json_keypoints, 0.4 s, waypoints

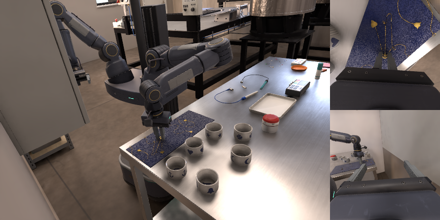R 388 -72 204, 47 88 -7, 88 -48 2, 110. L 333 391 18, -10 -3 -99, 35 -94 0, 14. Camera 853 898 545, -65 -58 -49, -61 78 -11
{"right": {"points": [330.6, -176.8, 212.3, 330.5, -40.7, 202.6, 444.8, -102.4, 204.9]}, "left": {"points": [344.9, 394.6, 137.2, 338.6, 374.8, 17.8, 327.0, 406.3, 17.9]}}

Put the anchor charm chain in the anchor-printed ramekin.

{"right": {"points": [330.5, -176.8, 212.2, 330.3, -40.7, 202.6, 444.7, -102.4, 205.0]}, "left": {"points": [379.8, 407.7, 129.3, 340.1, 376.5, 19.3, 329.2, 405.9, 19.4]}}
